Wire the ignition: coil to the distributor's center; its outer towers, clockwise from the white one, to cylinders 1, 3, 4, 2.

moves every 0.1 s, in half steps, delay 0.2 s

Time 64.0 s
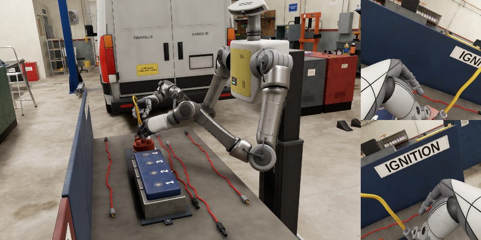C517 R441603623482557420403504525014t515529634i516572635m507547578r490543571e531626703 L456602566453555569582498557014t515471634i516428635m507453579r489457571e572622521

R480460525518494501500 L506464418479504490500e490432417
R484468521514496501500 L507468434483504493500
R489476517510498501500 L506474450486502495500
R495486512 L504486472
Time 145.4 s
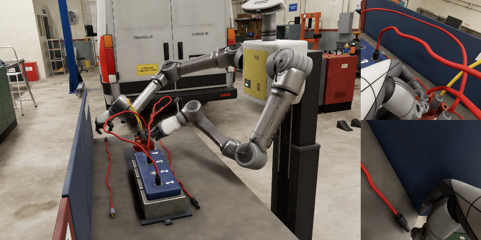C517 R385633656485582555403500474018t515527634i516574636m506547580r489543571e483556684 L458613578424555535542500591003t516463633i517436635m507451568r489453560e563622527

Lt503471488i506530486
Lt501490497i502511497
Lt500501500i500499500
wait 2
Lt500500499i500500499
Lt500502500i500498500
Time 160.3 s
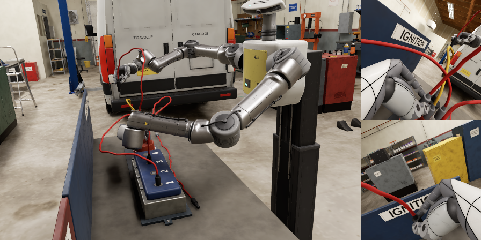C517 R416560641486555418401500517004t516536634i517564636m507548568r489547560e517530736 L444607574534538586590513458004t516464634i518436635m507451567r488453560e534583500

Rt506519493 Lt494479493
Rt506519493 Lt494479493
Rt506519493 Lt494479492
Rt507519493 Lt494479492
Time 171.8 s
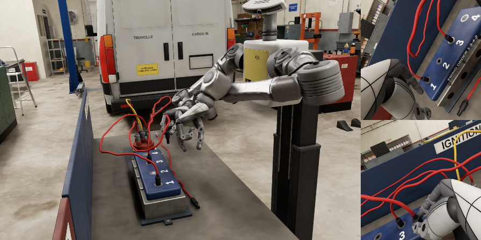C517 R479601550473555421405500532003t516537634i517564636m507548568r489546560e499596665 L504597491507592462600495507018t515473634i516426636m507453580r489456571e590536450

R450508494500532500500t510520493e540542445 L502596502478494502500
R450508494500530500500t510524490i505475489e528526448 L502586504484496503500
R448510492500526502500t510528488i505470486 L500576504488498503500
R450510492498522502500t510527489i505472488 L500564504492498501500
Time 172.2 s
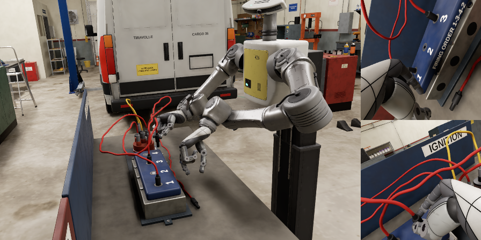C517 R469604549457556429415500552003t516537634i518565636m507548568r489546560e506604654 L505618490508584447599498512018t515473634i516426636m507453580r489456571e584555453

R457512491498516500500t510528488i506471487 L500548504
R468508496500512500500t511532485i507468484 L502530502
R486502499t510528488i505471487 L502512502
Rt510527489i505473488
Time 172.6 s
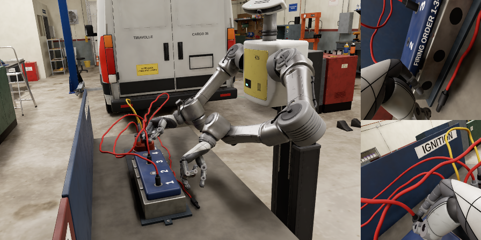C517 R459606547448555435422501563003t516537634i518564636m507548568r489546560e508605646 L505630490508582443599500514018t515473634i516426636m507453580r489456571e581566457

Rt510519493i504480492m500501499r500501499
Rt509518494i503481493
Rt509518494
Rt509518494
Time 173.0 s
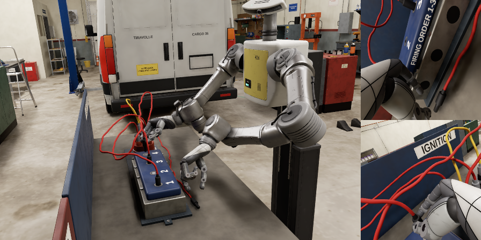C517 R457607547446556437424500565003t516537634i518565636m507549567r489547560e508604645 L505631490508582443599500513018t515473634i516426636m507453580r489456571e582567457

R500498506t510519493m500500501r500499501 L500498504
Rt510519493
Rt510519493
Rt510519493 L502496504
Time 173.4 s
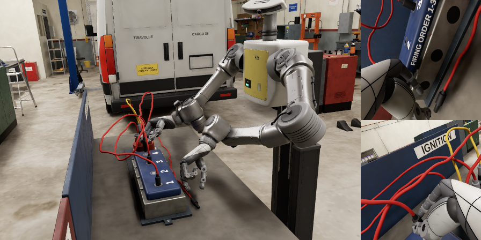C517 R457607547446556437424500565004t516537634i517564636m507549567r489547560e508604645 L504632490508582443599500513018t515473634i516426636m507453580r489456571e582567457

Rt510519493
Rt510519493
Rt510519493
Rt510519493
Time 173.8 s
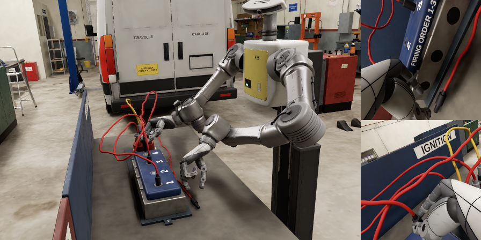C517 R457607547446556437424500565004t516537634i517564636m507549568r489546560e508604645 L504631491508582443599500513018t515473634i516426636m507453580r489456571e581567457

Rt510519493
Rt510519493
Rt510519493
Rt510519493
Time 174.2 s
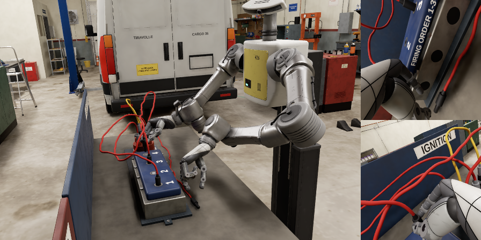C517 R457607547446556437424500565004t516537634i517564636m507549568r489546560e508604645 L504631491508582443599500513018t515473634i516426636m507453580r489456571e581567457

Rt510519493
R506502504496500504500t510519493
R508508505492500505500t510519493e503504510
R508510505492500505500t510519493
R504510504t510519493
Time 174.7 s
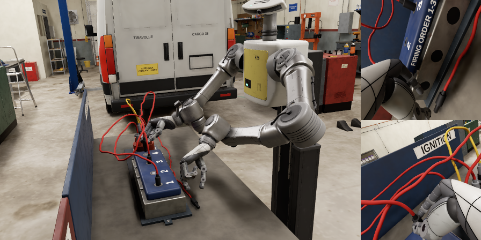C517 R457607547446554436424500565004t516537634i517564636m507549568r489546560e508605645 L504631490508582443599500513018t515473634i516426636m507453580r489456571e581567457

R504514502t510519493
R502516502t510519493
R502510502t510519494
Rt510519493
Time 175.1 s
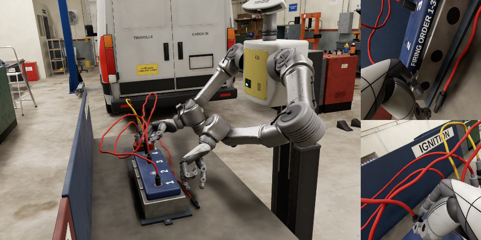C517 R458610547444551434424500565004t516537634i517564636m507549568r489546560e509606647 L504631491508582443599500513018t515473634i516426636m507453580r489456571e581567457

Rt510519493
R502498502t510519493
Rt510519493
Rt510519493
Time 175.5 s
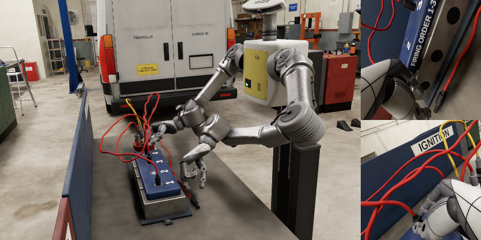C517 R458611547444551434424500565004t516537634i517564636m507549568r489546560e510607647 L504631491508582443599500513018t515473634i516426636m507453580r489456571e581567457

Rt510519493
Rt510519493
Rt510519493
R502504502t510519493
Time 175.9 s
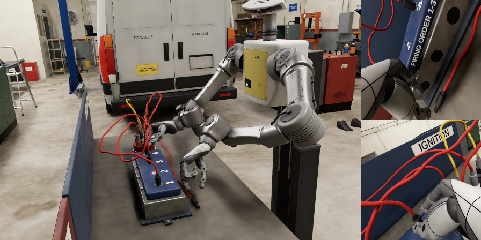C517 R458611547444551434424500565004t516537634i517564636m507549568r489546560e510607647 L504631491508582443599500513018t515473634i516426636m507453580r489456571e581567457

R500510502t510519493
R500514504t510519493
R502516504t510521493i504479492
R502520504t510525491i505475490
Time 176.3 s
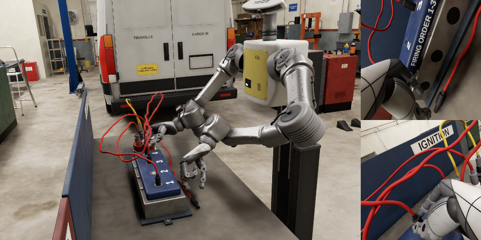C517 R458613547444551434424500565004t516537634i517564636m507549568r489546560e510607647 L505631491508582443599500513018t515473634i516426636m507453580r489456571e581567457

R500524502t510528488i505471487
R498520502t511532485i507468484e500500502
R498524504t511536483i508464482e500500504
R498528504500500498500t511538480i508461478e502504502
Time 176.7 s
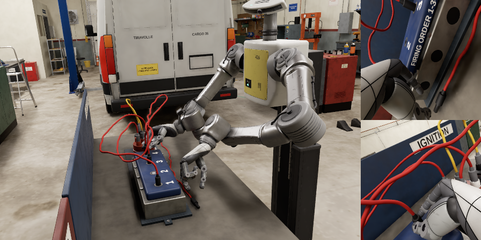C517 R458615547444550434424500565003t516537634i517564636m507549568r489546560e511608648 L505631491508582443599500513018t515473634i516426636m507453580r489456571e581567457

R498532504t505538481i509460477
R496532502t505537481
Rt505537481
Rt505538480
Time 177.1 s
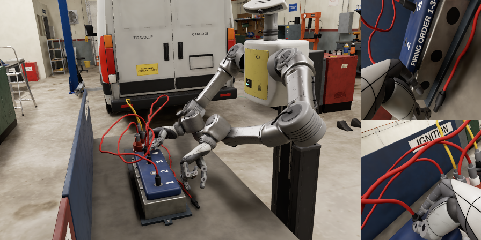C517 R458617547444549433424500564003t517538633i517564636m507549568r489546560e511608649 L505631491508582443599500513018t515473634i516426636m507453580r489456571e581567457

Rt504537481i508460477
Rt504537481
Rt505537481
R498516504t505537481
R498510502t505537481
R500504502t505537481
R500502502t505537481
R500498502t505537481
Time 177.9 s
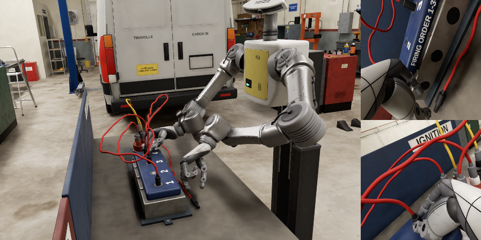C517 R458617547444550433424501565003t517538633i518564636m507549568r489546560e511608649 L505631491508582443599500513018t515473634i516426636m507453580r489456571e581567457

R500494502t505538481 L502498502
R502492502t505538481
Rt505538480
Rt505538480
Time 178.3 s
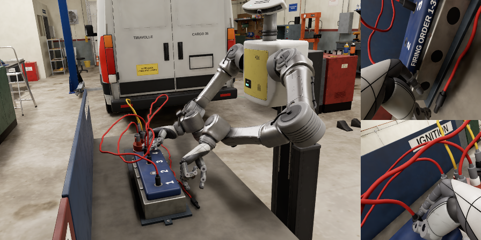C517 R458617547445551434424501565003t517538634i517564636m507549568r489546560e511608648 L504631491508582443599500513018t515473634i516426636m507453580r489456571e581567457

Rt505538480
Rt505538480
Rt503530487i506468485
Rt501510497i502489497
Rt500499500i500501500
hold
Ri500500499
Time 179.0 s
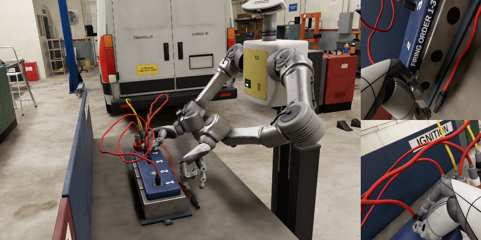C517 R458617547445551434424501565004t516537634i517565636m507549568r489546560e511608648 L504631491508582443599500513018t515473634i516426636m507453580r489456571e581567457

Rt500500499i500500499
Rt500498499i500502499
Rt499493500i500506500m500498503r500499503
Ri499506500m500499503r500498506
Rt499496501i499503500m500499507r501497507
